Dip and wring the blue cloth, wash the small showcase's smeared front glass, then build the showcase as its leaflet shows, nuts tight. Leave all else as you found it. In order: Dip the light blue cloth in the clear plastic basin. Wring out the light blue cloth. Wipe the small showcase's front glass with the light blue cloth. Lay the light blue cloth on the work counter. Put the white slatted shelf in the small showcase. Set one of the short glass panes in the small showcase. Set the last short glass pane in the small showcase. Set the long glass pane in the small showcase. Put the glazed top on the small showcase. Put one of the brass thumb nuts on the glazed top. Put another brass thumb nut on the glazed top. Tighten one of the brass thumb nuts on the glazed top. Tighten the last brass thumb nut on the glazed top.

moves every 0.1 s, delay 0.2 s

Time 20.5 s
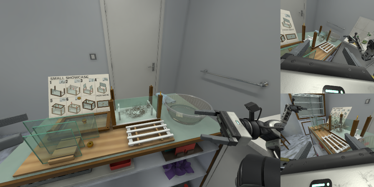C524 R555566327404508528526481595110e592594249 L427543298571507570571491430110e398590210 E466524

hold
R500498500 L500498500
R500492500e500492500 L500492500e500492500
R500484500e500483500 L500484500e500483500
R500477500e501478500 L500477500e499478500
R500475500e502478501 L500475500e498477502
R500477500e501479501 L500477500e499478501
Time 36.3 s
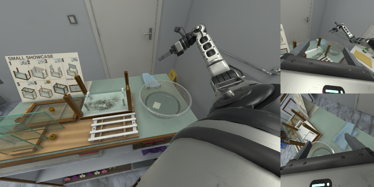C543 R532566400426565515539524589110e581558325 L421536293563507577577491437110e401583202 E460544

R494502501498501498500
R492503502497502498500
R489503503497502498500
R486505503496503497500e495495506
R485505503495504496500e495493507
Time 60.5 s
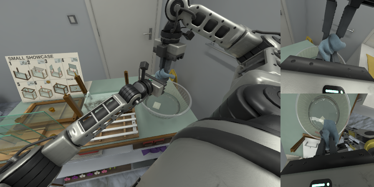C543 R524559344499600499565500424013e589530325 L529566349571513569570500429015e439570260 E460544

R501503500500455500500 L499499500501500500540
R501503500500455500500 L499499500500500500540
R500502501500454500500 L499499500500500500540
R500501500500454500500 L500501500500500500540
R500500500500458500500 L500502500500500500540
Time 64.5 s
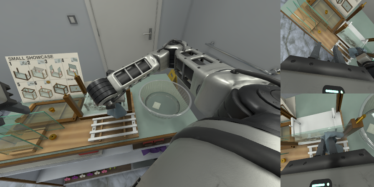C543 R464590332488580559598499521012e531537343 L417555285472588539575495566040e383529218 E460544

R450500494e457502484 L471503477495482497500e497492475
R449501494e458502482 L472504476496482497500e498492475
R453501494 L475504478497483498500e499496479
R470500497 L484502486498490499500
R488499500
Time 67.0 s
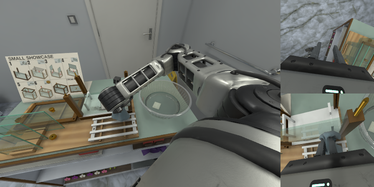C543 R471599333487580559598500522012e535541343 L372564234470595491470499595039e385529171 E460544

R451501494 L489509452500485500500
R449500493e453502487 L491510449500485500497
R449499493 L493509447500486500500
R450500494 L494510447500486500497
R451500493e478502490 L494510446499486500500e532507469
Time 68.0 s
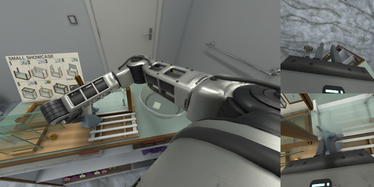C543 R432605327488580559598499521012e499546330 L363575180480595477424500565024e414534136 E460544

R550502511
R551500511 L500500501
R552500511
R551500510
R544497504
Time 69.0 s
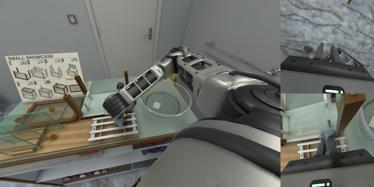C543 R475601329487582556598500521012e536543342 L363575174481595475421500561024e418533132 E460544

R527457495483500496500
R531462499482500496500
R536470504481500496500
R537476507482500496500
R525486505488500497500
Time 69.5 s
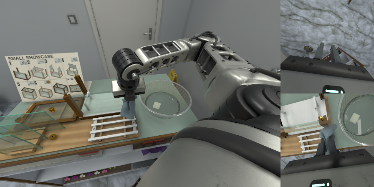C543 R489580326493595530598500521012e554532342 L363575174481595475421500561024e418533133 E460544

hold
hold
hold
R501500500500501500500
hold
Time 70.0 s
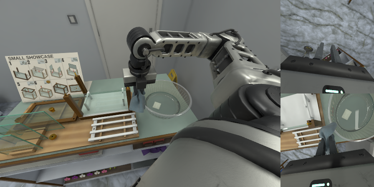C543 R497575328496599517598500522012e568530338 L363575174481595475421500561024e418533133 E460544

hold
hold
hold
hold
hold
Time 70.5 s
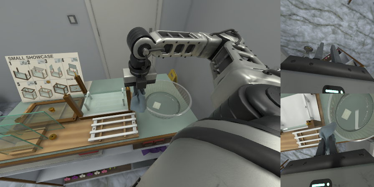C543 R497575328496599517598500521012e568530338 L363575174481595475421500561024e418533133 E460544

hold
hold
hold
hold
hold
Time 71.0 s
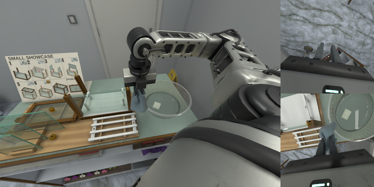C543 R497575328496599517598500521012e568530338 L363575174481595475421500561024e418533133 E460544

hold
hold
hold
hold
R509499521502499501500
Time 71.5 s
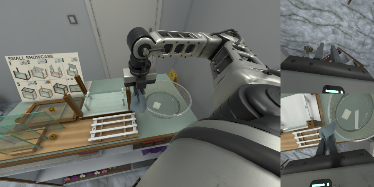C543 R497575328496599517598500521012e568530338 L363575174481595475421500561024e418533133 E460544

R518498541504497501500
R523497549504496501500
R523497549504496501500
R522497549505496501500
R521499549505496501500
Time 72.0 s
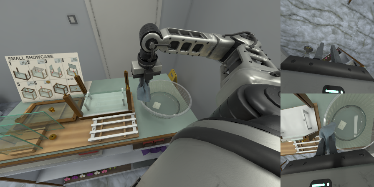C543 R504575345494598521597500525012e577531333 L363575174481595475421500561024e418533132 E460544

R519501549504496501500
R517504549504497501500
R513507548505497501500
R511510548505497501500
R508514548504498501500e494500506
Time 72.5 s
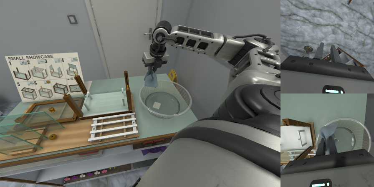C543 R515575371491596527595500531012e586532328 L363575174481595475421500561024e418533132 E460544

R505517548504499501500e489500509
R502520548504500501500e484503512
R500523547504500502500e480506513
R498523547e477506513
R498525545503500501500e473506514
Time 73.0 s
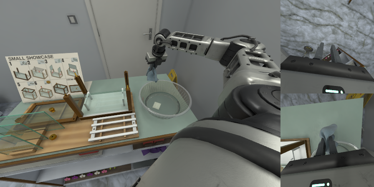C543 R519584397489594533595500532012e581533331 L363575174481595475421500561024e418532132 E460544

R498527540504500501500
R497530533
R496534524
R496537517
R495540511501500500500
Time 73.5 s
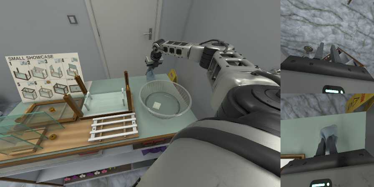C543 R519599418488592537595500532012e567538338 L363575174481595475421500561024e418533132 E460544

R495541508
R495541507
R496538507501499501540
R497524504501499500540
R499509501500500500540
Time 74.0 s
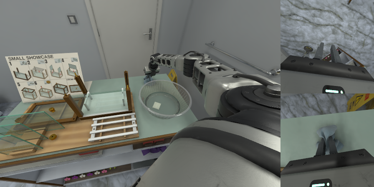C543 R517621424487592538595500531012e554548340 L363575174481595475421500561024e418533132 E460544

R499501500500500500529
R500500500
hold
hold
hold
hold
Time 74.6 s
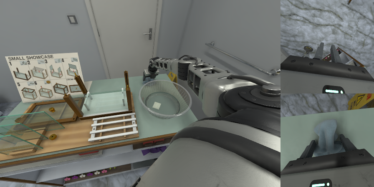C543 R517625425487591538595500532080e549552340 L363575174481595475421500561024e418533132 E460544

hold
R499478494
R499456487
R501446484
R500448484
R499448485
R499449484
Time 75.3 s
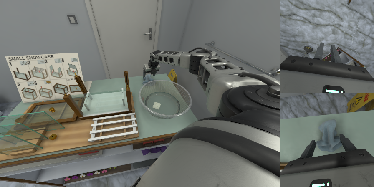C543 R516610421487591539595500532080e560543340 L363575174481595475421500561024e418533133 E460544

R498451481499499500500
R497454478499497500500
R496461474499495500500
R494467469499493500500
R492474462499490499500
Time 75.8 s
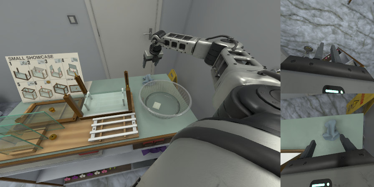C543 R516584411486591538594500534080e571534336 L363575174481595475421500561024e418533133 E460544

R490481457499488499500
R489487452498486499500
R488491448498484499500
R487493446498483499500
R487494445498483499500
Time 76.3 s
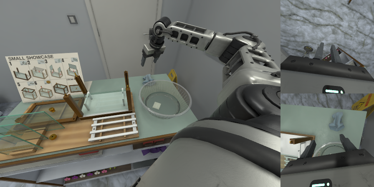C543 R511571390481592534586499551080e581531331 L363575174481595475421500561024e418533133 E460544

R487494446498483499500
R487494446498483499500
R485495448498483499500
R483496452498483499500
R480498456498482499500e492495506 Le499500500
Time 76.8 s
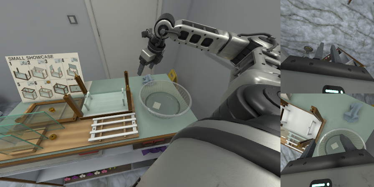C543 R504568361473593525566499575080e587531327 L363575174481595475421500561024e418533133 E460544

R478499460499481499496e488494508
R476501464499481499500
R475502468499482499497
R473503471499482499500
R472503473499482499497
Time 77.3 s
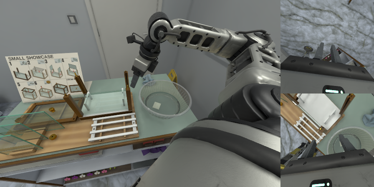C543 R494566339469594514538499592076e582529331 L363575174481595475421500561024e418533133 E460544

R472504474499481499500
R472504474500482499497
R473507476500483500500e469498511
R474512479500484500500e471499509
R477519483500487500500 Le500497499
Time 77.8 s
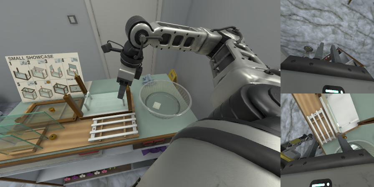C543 R479568324469595502505500600067e566528339 L363575174481595475421500561024e418533133 E460544

R480527486499491500500
R484537492499495500500
R487546497500497500500
R489551500
R490548500
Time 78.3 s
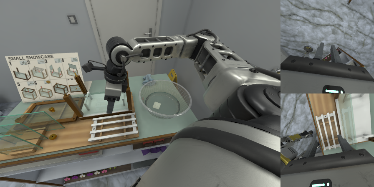C543 R467581315470595495484500599067e552532342 L363575174481595475421500561024e418533133 E460544

R494530500
R498510500
hold
hold
hold
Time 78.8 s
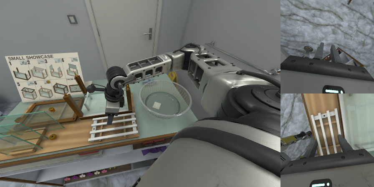C543 R463600315470595494483500598067e547541343 L363575174481595475421500561024e418533132 E460544

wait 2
R500521501
R500542501e496515498
R500546501500501500500
R500538501
R501531500
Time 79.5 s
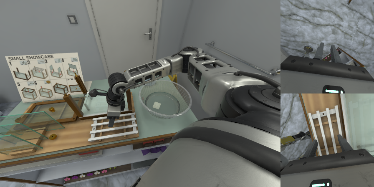C543 R463608315470595494483500599067e547544342 L363575174481595475421500561024e418533133 E460544

R500524500
R500514500
hold
hold
R500500500500500500460
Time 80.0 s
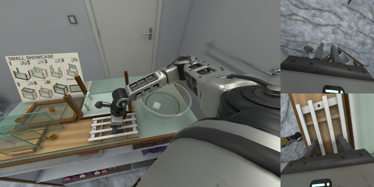C543 R463623315469595495484500599067e545551341 L363575174481595475421500561024e418533132 E460544

R500500500500500500460
R500500500500500499460
R500500500500500499490
R500500500500500500490
R500500500500500500490
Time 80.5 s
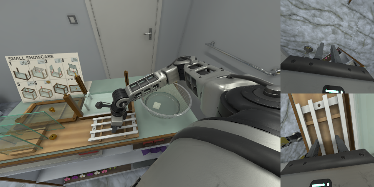C543 R463624316470595495484500599051e545551341 L363575174481595475421500561024e418533133 E460544

hold
hold
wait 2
R500483500
R500464500
R499452500
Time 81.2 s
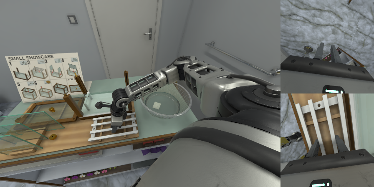C543 R463623316470595495484500599051e545551341 L363575174481595475421500561024e418533132 E460544

R500449500e504475504
R500447500e502475503
R499447500e503475503
R499447500e501475502
R500448500
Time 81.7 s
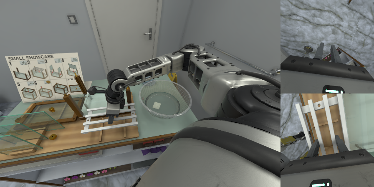C543 R463599316470595495484500599051e547540343 L363575174481595475421500561024e418533132 E460544

R499451503
R496456508
R491467518
R486479528
R482490539
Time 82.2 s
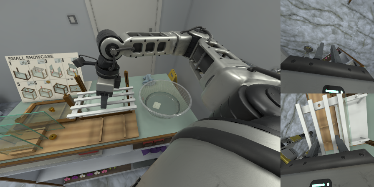C543 R462572317470595495484500599051e547528343 L363575174481595475421500561024e418533133 E460544

R480497546
R478500548
R478501547e481500500
R481506543e482499499
R484514537 Le500500500
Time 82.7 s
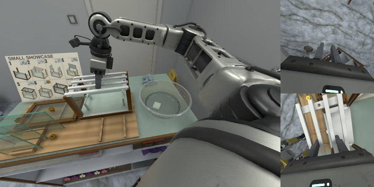C543 R453567338470595494483501599051e540527343 L363575174481595475421500561024e418533132 E460544

R489527525
R494538513
R498545505
R499544502
R500540500
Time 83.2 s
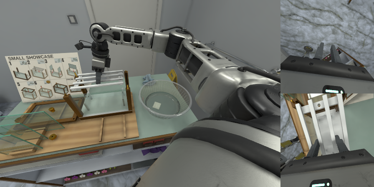C543 R446577354470595495483501599051e533531343 L363575174481595475421500561024e418532132 E460544

R500533500
R501519500
R500506499
R500500500
hold
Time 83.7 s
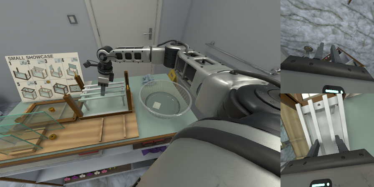C543 R445596354470595495483500599051e532539343 L363575174481595475421500561024e418532132 E460544

hold
hold
hold
R500502498
R499505497500501500500
R500508498
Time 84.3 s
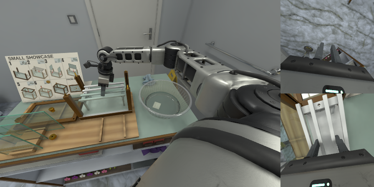C543 R445596354470595495484500599051e532539343 L363575174481595475421500561024e418532132 E460544

R500509500
R500510500
R500510499
R500506500
hold
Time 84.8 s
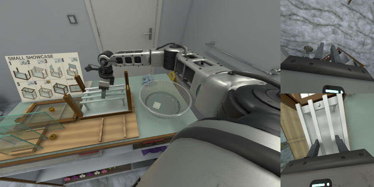C543 R445601354470595495484500599051e532541342 L363575174481595475421500561024e418532132 E460544

hold
R500500500500500500516
hold
hold
hold
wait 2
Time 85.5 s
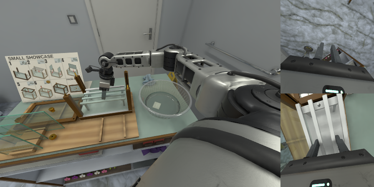C543 R445602354470595495484500599066e532542342 L363575174481595475421500561024e418532132 E460544

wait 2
R500498500
R500484500
R500468500
R500458500
R500455500
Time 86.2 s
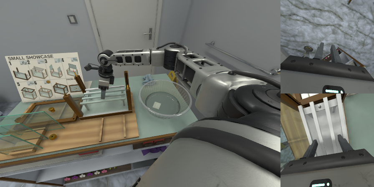C543 R445597354470595495484500599067e532541342 L363575174481595475421500561024e418532132 E460544

R500453500
R500453500
R500454500
R500457500
R500473500
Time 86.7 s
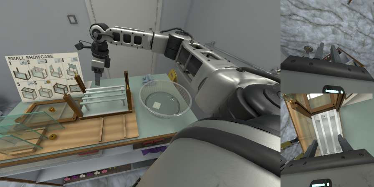C543 R445573354470595495484500599067e532530343 L363575174481595475421500561024e418532133 E460544

R500491500
R500500500
hold
B500500499
B500500494
B500500484
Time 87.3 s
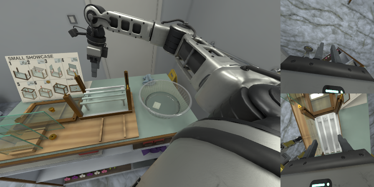C543 R445563354470595495484500599067e531525342 L363575174481595475421500561024e418532132 E460544

B500500471
R501501501 L500500501 B500500459
B500500449
R501500501 L500500501 B500500441
L500500501 B500500434
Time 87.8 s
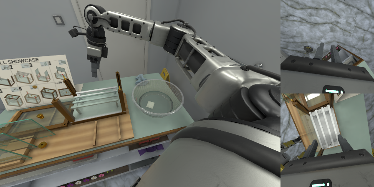C543 R445563354470595495484500599067e529525343 L363575175481595475421500561024e420532131 E460544

R501500500 B500500428
R501500500 B500500424
B500500422
B500500422
R500500500 B500500424
